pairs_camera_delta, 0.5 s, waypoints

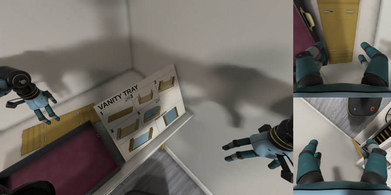R 341 198 421, 0 66 75, -99 -13 11, 112, tips 19 -66 131, 19 66 131, -19 66 131, -19 -66 131. L -445 64 587, -5 58 81, -48 -73 49, 88, tips 19 52 131, 19 -52 131, -19 -52 131, -19 53 131. Base. Head 10 49. Camera 619, 0 -66 -75

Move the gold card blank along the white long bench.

R: position x=+0 y=+0 z=+0 thumb thumb_x=+0 thumb_y=+0 thumb_z=+0 index index_x=+0 index_y=+0 index_z=+0 middle middle_x=+0 middle_y=+0 middle_z=+0 ring ring_x=+0 ring_y=+0 ring_z=+0 | L: position x=-15 y=+45 z=+53 rotation rx=-5.8 ry=+1.4 rz=-3.2 grip=+1 index index_x=+0 index_y=+0 index_z=+0 middle middle_x=+0 middle_y=+0 middle_z=+0 ring ring_x=+0 ring_y=+0 ring_z=+0 | base forward=+0 left=+0 turn_left=+0.0
